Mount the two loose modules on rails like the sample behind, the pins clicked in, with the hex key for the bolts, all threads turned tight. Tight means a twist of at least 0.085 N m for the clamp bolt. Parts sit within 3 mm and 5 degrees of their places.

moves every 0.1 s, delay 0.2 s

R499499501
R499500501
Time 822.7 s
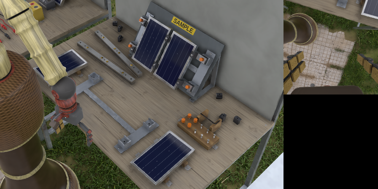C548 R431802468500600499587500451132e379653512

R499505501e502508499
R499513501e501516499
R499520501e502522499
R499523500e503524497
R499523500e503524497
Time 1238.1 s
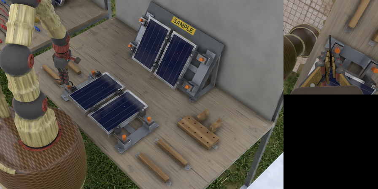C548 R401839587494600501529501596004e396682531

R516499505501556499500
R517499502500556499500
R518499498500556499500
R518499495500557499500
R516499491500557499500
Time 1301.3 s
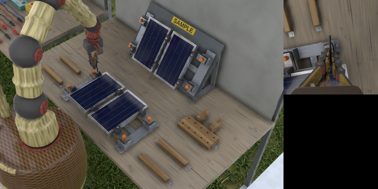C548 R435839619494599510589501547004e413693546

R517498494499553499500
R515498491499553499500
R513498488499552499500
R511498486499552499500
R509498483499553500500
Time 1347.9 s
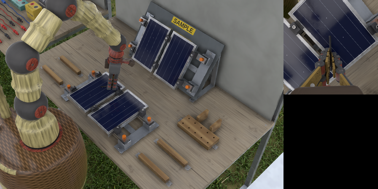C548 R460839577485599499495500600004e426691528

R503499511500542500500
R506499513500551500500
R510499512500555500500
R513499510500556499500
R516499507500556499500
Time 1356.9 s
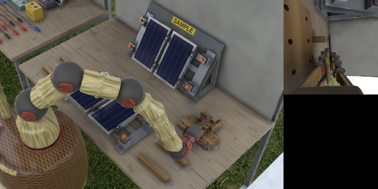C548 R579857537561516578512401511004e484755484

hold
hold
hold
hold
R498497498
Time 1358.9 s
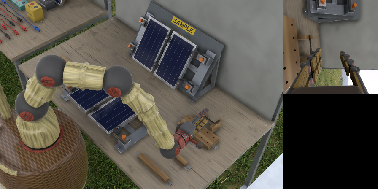C548 R568835523561517578513402511050e474732476

hold
hold
hold
hold
hold
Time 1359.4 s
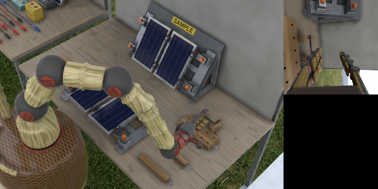C548 R568835523561517578513402511050e474732476

hold
hold
hold
hold
hold
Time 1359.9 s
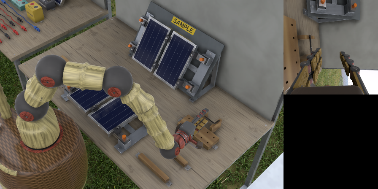C548 R568835523561517578513402511050e474732476

done
